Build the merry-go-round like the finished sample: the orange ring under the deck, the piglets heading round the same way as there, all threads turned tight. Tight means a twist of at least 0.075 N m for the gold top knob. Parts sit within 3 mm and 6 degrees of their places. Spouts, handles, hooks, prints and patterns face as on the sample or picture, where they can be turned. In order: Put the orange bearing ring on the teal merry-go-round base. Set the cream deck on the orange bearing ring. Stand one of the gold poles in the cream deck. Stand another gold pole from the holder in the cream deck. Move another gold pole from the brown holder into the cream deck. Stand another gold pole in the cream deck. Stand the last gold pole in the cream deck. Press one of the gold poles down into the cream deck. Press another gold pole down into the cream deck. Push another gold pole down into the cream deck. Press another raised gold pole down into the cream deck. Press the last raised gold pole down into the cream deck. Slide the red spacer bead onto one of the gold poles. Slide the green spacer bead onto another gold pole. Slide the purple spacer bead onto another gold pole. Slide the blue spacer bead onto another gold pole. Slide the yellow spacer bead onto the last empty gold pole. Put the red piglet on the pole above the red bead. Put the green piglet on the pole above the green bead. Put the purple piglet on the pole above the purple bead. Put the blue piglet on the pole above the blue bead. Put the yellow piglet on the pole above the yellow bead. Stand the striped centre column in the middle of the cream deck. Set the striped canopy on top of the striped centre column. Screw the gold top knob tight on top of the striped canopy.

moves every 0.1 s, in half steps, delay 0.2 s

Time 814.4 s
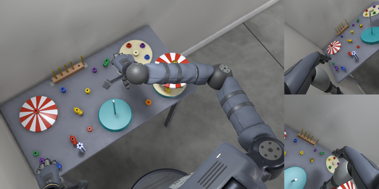C569 R494776379500600500455500589096t515488623i521606624m504606625r487607622l472604602e583748365 L440788281500600500545500411096t515512623i521394624m504394625r487393622l472396602e474795209

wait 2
R498500499499500502500
R498502496495502504500e502498501
R499506492491502506500e509494504
R499508492487504508500e513492506
R496508488482506512500e513492506
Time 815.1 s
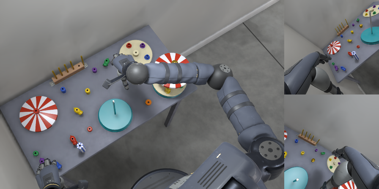C569 R493776378498600497456502590096t515488623i521606624m504606625r487607622l472604602e583748365 L440788281500600500545500411096t515512623i521394624m504394625r487393622l472396602e474795209

R497508483476508513500e517490507
R497508480472510515500e519486508
R496508478469512517500e523486509
R496504475465514519500e523486509
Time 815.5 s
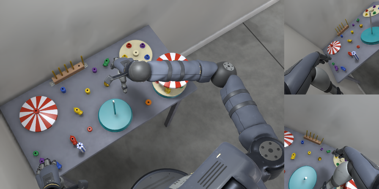C569 R492778374489598483460511591096t515488623i521606624m504606625r487607622l472604602e586746366 L440788281500600500545500411096t515512623i521394624m504394625r487393622l472396602e474795209

R497502473460518518500e528484510
R500498473453524518500e530482509
R500490473447528519500e533480509
R500484476443534519500e533478509
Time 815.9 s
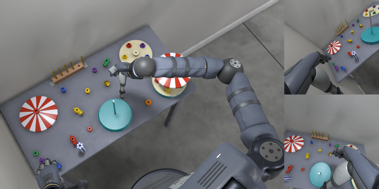C569 R491778368473587459468531589096t515488623i521606624m504606625r487607622l472604602e591743368 L440788281500600500545500411096t515512623i521394624m504394625r487393622l472396602e474795209

R501478478437538520500e536478508
R500470486433544519500e541478507
R502462494430548517500e540476506
R502456504425552516500e545472505
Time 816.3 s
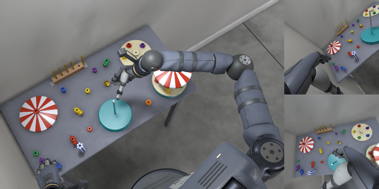C569 R490773362447558438483565574096t515488623i521606624m504606625r487607622l472604602e599739370 L440788281500600500545500411096t515512623i521394624m504394625r487393622l472396602e474795209

R504450515420558517500e549474503
R508444530415562513500e549478500
R511442547410564513500e547476499
R517444563408566513500e548476497 Le501500498
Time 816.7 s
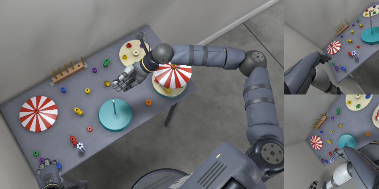C569 R489763363420519442495592538096t515488623i521606624m504606625r487607622l472604602e608733371 L440788281500600500545500411096t515512623i521394624m504394625r487393622l472396602e474796209

R524446578405568514500e551480494
R533450592402570514500e549478493
R544462602399572515500e550480491
R555468610400572517500e551482490
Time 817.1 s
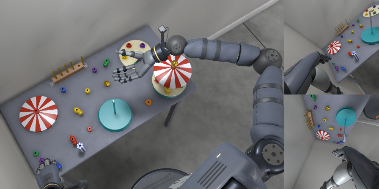C569 R492748381402482497484592465096t515488623i521606624m504606625r487607622l472604602e619728370 L440788281500600500545500411096t515512623i521394624m504394625r487393622l472396602e474795209

R567480613397572521500e551482487 Le501498498
R580492612398572524500e549482483
R591504608401572526500
R600516602402572529500
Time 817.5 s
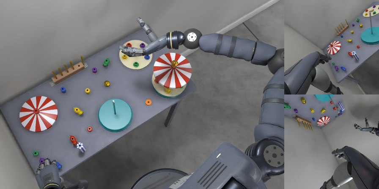C569 R506743407420492560443543430096t515488623i521606624m504606625r487607622l472604602e630723368 L440788281500600500545500411096t515512623i521394624m504394625r487393622l472396602e474795209

R606526592404572533500
R611534578408572533500
R614540563413570534500
R613544548419568536500
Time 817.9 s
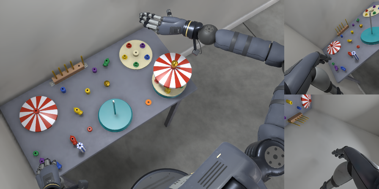C569 R530749430459534585409483463096t515488623i521606624m504606625r487607622l472604602e640721364 L440788281500600500545500411096t515512623i521394624m504394625r487393622l472396602e474795208

R610550535423566536500
R604552522427564534500
R598552510431562532500e528494481
R590550500438560530500e525492481
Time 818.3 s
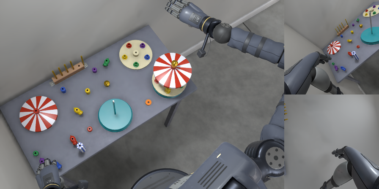C569 R553759438482570569413456522096t515488623i521606624m504606625r487607622l472604602e649719359 L440788281500600500545500411096t515512623i521394624m504394625r487393622l472396602e474795208

R581546493443558529500e525498481
R571542486449552528500e527500480
R564540482454548524500e523498482
R555536480459542520500e518500485
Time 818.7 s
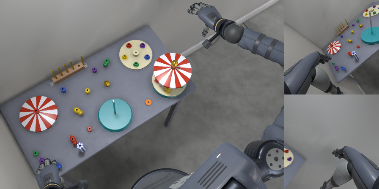C569 R575772437485594532452465580096t515488623i521606624m504606625r487607622l472604602e655719354 L440788281500600500545500411096t515512623i521394624m504394625r487393622l472396602e474795209

R545528478464538516500e518502485
R537524479471532514500e514498488
R530520482475526512500
R522516486480520508500
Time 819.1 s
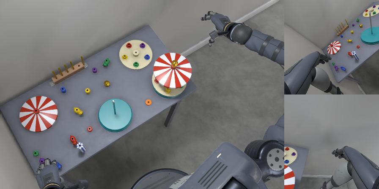C569 R585779432477597511480484597096t515488623i521606624m504606625r487607622l472604602e660719350 L440788281500600500545500411096t515512623i521394624m504394625r487393622l472396602e474795208

R515510489487514505500
R510506492492508504500
R502502497496504502500
R500500500
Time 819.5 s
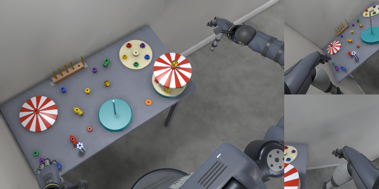C569 R590783428471596500498499600096t515488623i521606624m504606625r487607622l472604602e662719349 L440788281500600500545500411096t515512623i521394624m504394625r487393622l472396602e474795208

hold
hold
L508492520501504498500e470484494
L518484544501508496500e443474501
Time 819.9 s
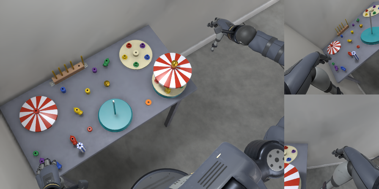C569 R590783428470595499499500600096t515488623i521606624m504606625r487607622l472604602e662719349 L440788281500600500545500411096t515512623i521394624m504394625r487393622l472396602e474795209

L522478562501512496500e424464515
L496504499501500498500
hold
hold
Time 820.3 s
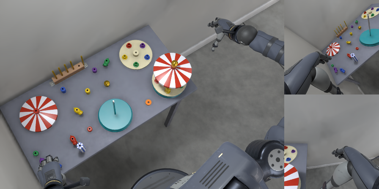C569 R591783428470595500499500600096t515488623i521606624m504606625r487607622l472604602e662719349 L441787284500600500543500410096t515512623i521394624m504394625r487393622l472396602e471793208

hold
hold
L500500500
L501502506501500498500
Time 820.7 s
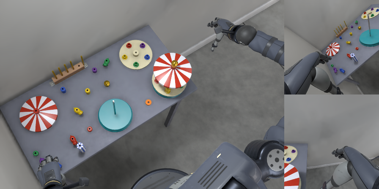C569 R590783428470596500499500600096t515488623i521606624m504606625r487607622l472604602e662719349 L441788284501600501543500410096t515512623i521394624m504394625r487393622l472396602e471794208

L505504521503504495500
L511504537506508492500
L518506554509510487500
L525506572512514484500
L534504587514518480500e487514567
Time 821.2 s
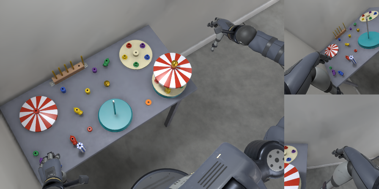C569 R590783428470596500499500600096t515488623i521606624m504606625r487607622l472604602e662719349 L442788287504600502541501409096t515512623i521394624m504394625r487393622l472396602e470794211

L544498602515522479500
L555492612513524478500
L564486618512528479500
L576482622512530479500e480494594
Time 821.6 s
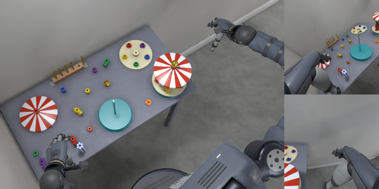C569 R590783428470596500499500600096t515488623i521606624m504606625r487607622l472604602e662719349 L449789304517598509531504405096t515512623i521394624m504394625r487393622l472396602e467797224

L584476620511532481500e479484595
L593470614509532484500e480478598
L598468608505532489500e480470601
L597468598501530491500e483462598
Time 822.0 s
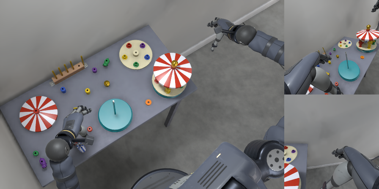C569 R590783428470596500499500600096t515488623i521606624m504606625r487607622l472604602e662719349 L464786329535593511511508401096t515512623i521394624m504394625r487393622l472396602e462795245

L596470587499528494500e484454592
L590476573497526500500e485450585
L581480562497522505500e488450577
L569484551497518505500e490450566
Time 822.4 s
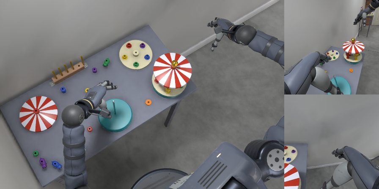C569 R590783428470596500499500600096t515488623i521606624m504606625r487607622l472604602e662719349 L488778353544590502485509402096t515512623i521394624m504394625r487393622l472396602e458787267

L558488543495516507500e491450557
L546492535495512507500e494454547
L535496527497508508500e496460537
L523498519497506508500e496468527
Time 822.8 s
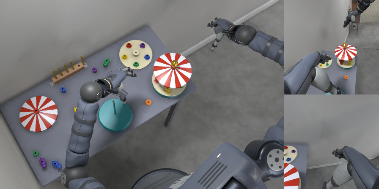C569 R590783428470596500499500600096t515488623i521606624m504606625r487607622l472604602e662719349 L503775365539592492470504405096t515512623i521394624m504394625r487393622l472396602e456776282

L514498512e497478518
L508498506499500502500e499488509
hold
L500500500
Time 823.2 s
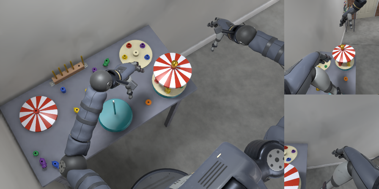C569 R590783428470596500499500600096t515488623i521606624m504606625r487607622l472604602e662719349 L509775369534593487465500406096t515512623i521394624m504394625r487393622l472396602e455768289

hold
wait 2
Li499500500m500507500r500502500
Li497500500m500533494r500520501l501508504
Li495500500m501556473r501552487l503537506
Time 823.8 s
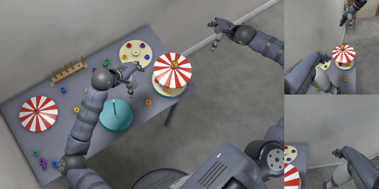C569 R590783428470596500499500600096t515488623i521606624m504606625r487607622l472604602e662719349 L509775370534593487465500406096t515512623i521394624m504394625r487393622l472396602e455768289

Li495500500m502552456r502563458l507561486
Lm502530459r502544447l507556457
Lr502517459l505529452
Lm500502492r501502485l501505470
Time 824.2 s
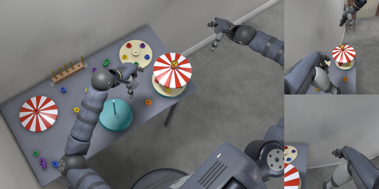C569 R590783428470596500499500600096t515488623i521606624m504606625r487607622l472604602e662719349 L509775370534593487465500406076t515512623i517395624m505447601r488443609l474432608e455768289

Lm500501495r500500498l500499493
Lm500500496r500500498l500500498
hold
Ll500500498
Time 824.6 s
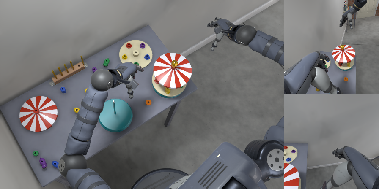C569 R590783428470596500499500600096t515488623i521606624m504606625r487607622l472604602e662719349 L509775370534593487465500406072t515512623i515395624m506457576r490460570l479462562e455768289

Lr500500498
Ll500499499
hold
L503508500t500494502i500512502
L506528502500496500500t500488501i500517498
L512546504500494500500i500516497
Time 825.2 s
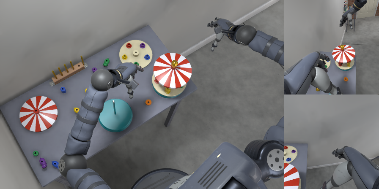C569 R590783428470596500499500600096t515488623i521606624m504606625r487607622l472604602e662719349 L509775370534593488466500406072t515512623i515395624m506456574r490460567l478461559e455768289

L514554505500492500500t500489499i500512488
L514554505501490498500t500491495i501512484
L514552505500490497500t500489489i501511487
L513550502498492499500t500488483i500503493
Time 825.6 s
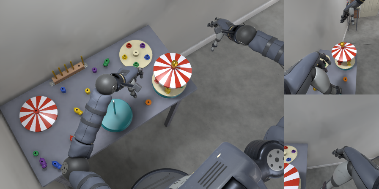C569 R590783428470596500499500600096t515488623i521606624m504606625r487607622l472604602e662719349 L512785371535593489470500405047t515498624i515416618m506456574r490460566l478461559e457772287

L512548504500492500500t500490486i500502499
L512548504501492498500t500496498i501503500
L512548504501492498500t500500504i501506499m500500498r500499498l501500499
L512550504498492499500t500498499i500501500m500501500r500499500l501500500
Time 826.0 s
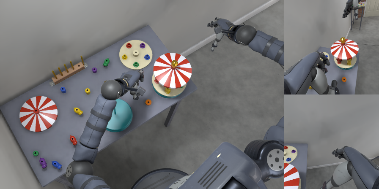C569 R590783428470596500499500600096t515488623i521606624m504606625r487607622l472604602e662719349 L515795372537593491476500403029t516484608i516424608m506456574r490460566l478461559e460777284

L512552504498490499500t500499497i500501500m500501500
L514556505501490498500t500502497i500498500m500500501r500500501l500500501
L515556503501492498500t501499497i500499500
L515556503501490498500t500501500i500499500
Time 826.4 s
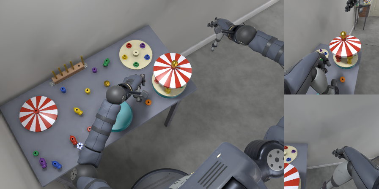C569 R590783428470596500499500600096t515488623i521606624m504606625r487607622l472604602e662719349 L517807373538592493483499401026t516483608i517427607m506457574r490459566l479461559e464782281

L514558505500490500500t500498500i500503499m500500499r500500498l500500499
L514556505500490500500t500498499i500499500m500500501r500500499l500501500
L514556505501490498500m500500501
L512558504500490497500m500500501r500500501
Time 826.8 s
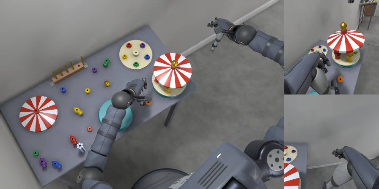C569 R590783428470596500499500600096t515488623i521606624m504606625r487607622l472604602e662719349 L521819374539592496489500401026t516483608i517427607m506456574r490460566l479461559e468787278

L512556504500490497500
L515556503501490498500l500499500
L515558503500490500500
L514556505500492500500
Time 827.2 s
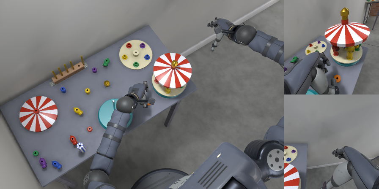C569 R590783428470596500499500600096t515488623i521606624m504606625r487607622l472604602e662719349 L524831375541591499497500400025t516481606i517425607m506456575r490460566l479462560e474791276

L511554505501492498500
L509548501501494498500
L504534501500496500500
L503520500
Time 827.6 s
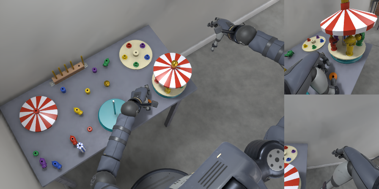C569 R590783428470596500499500600096t515488623i521606624m504606625r487607622l472604602e662719349 L527844376542591501503500400025t516481606i517425607m506456575r490460566l478461560e480794275

L501510498500498500500
L500502500
hold
hold
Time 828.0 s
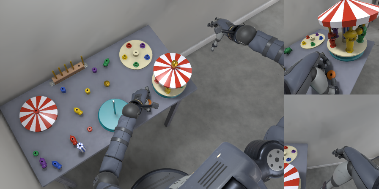C569 R590783428470596500499500600096t515488623i521606624m504606625r487607622l472604602e662719349 L527848376542591501504500400025t516481606i517425607m506457575r490460566l478461560e482795275

hold
L497516500
L497528500
L498522499
hold
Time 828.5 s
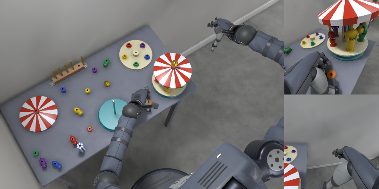C569 R590783428470596500499500600096t515488623i521606624m504606625r487607622l472604602e662719349 L527849376542591502504500400025t516481606i517425607m506457575r490460566l478461560e483795275

hold
hold
L500506500
L500512500t500497500i500504500
L500510500t500496500i500505500
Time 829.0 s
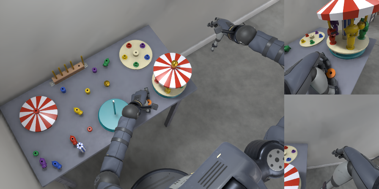C569 R590783428470596500499500600096t515488623i521606624m504606625r487607622l472604602e662719349 L527852376542591502505500400025t516481606i517425607m506457575r490460566l478461560e483795275

hold
Li500504501
Li501504501
Li501504500
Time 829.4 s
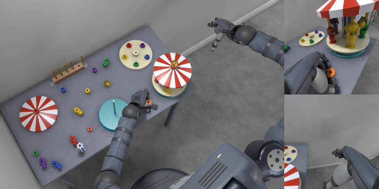C569 R590783428470596500499500600096t515488623i521606624m504606625r487607622l472604602e662719349 L527853376542591502505500400021t517479606i517429607m506457575r490460566l478461560e484795276

Lt500496500i500505500
Li500505500
Lt500495500i500505500
Lt499500500i500501500
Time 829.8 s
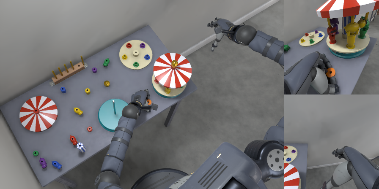C569 R590783428470596500499500600096t515488623i521606624m504606625r487607622l472604602e662719349 L527853376542591502505500400016t517476606i518435607m506457575r490460566l478461560e484795276

Lt500498500i501502499m500500498r500500499l501500499
Lt500496499i501504498m500500497r500500497l501500497
Lt500495499i501505498m500500497
Lt500494498i501507497m500500497r500500497
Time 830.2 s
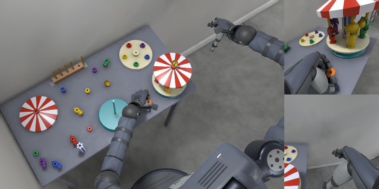C569 R590783428470596500499500600096t515488623i521606624m504606625r487607622l472604602e662719349 L527853376542591502505500400014t518475606i518436608m506457574r490460566l479461559e484795276

Li501508497m500500497r500500497l501500498
Lm500500497l501500498
Lt499495498m500500497r500500497l500500498
L501500498m500500497r500500497l500500498
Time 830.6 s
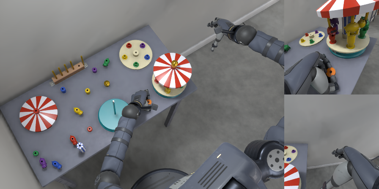C569 R590783428470596500499500600096t515488623i521606624m504606625r487607622l472604602e662719349 L527853376542591502505500400013t518473606i518435608m506457570r490460563l479461557e484795276

L501482498
L500456500t499496498i501507498m500500497r500499497l500499498
L497426500t499498498i501505498m500500497l500499498e474494499
L496404499m500499498r499499499l500499499
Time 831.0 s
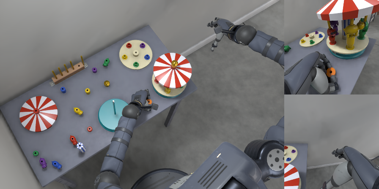C569 R590783428470596499499500600096t515488623i521606624m504606625r487607622l472604602e662719349 L527850376542591502505500400012t518473607i518435608m506456567r490460559l479461554e483795275

L491394496m500499500r499499500
L481396492
L467406484t499497498i501506497r500499500
L453418479i501507497m500500499r500499499l500499499
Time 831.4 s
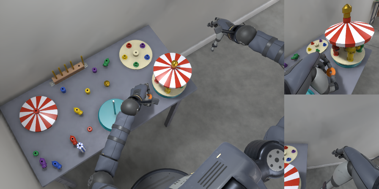C569 R590783428470596500499500600096t515488623i521606624m504606625r487607622l472604602e662719349 L525830375542591502505500400013t518473606i518435608m506456565r490459558l479459552e478794275

L447426478t499496498i501508497
L443430477500500497500t499495498i501508496m500500498r500499498
L438436473
L433442470l500500499
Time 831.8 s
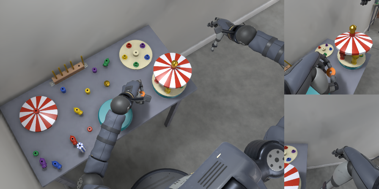C569 R590783428470596500499500600096t515488623i521606624m504606625r487607622l472604602e662719349 L515812371542591502505500400013t518473607i518435608m506455564r490458557l478458552e469790274

L422450465
L415456465
L421472466t499496498i501507497
L436488472t499497498i501506498
